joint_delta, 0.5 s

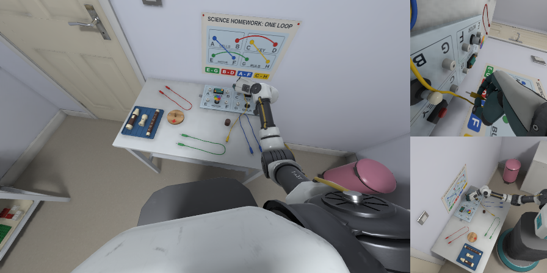R joints 31 19 78 53 -43 -111, 696 -327 84, 84 -29 -45, 32 95 0, 0, tips 17 34 106, 19 55 108, 6 45 63, -10 43 56, -22 41 51. Torso joints 278. Base. Head -9 57. Camera 103 -15 637, 46 -9 -88, -16 -99 1

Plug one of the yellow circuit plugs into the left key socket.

R503496472519519468499t499505498i502493496m500500500r500500499l501500500
